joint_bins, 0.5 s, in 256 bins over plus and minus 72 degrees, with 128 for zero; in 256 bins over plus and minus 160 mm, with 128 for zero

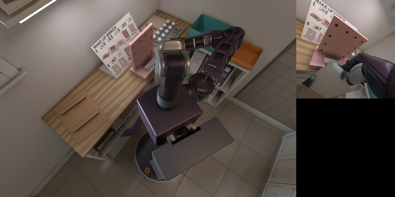R joints 97 69 -111 133 45 -69 81, 434 -221 1056, -2 0 -100, 100 -10 -2, 0, tips 12 33 103, 23 43 105, 5 45 105, -9 36 47, -18 35 43. Torso joints 781. Base. Camera -110 130 1817, 40 -17 -90, -46 -89 -4

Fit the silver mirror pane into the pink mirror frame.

131 124 131 106 142 160 86 0 129 128 129 127 128 128 128 127 127 128 128 128 128 128 128 128 128 128 128
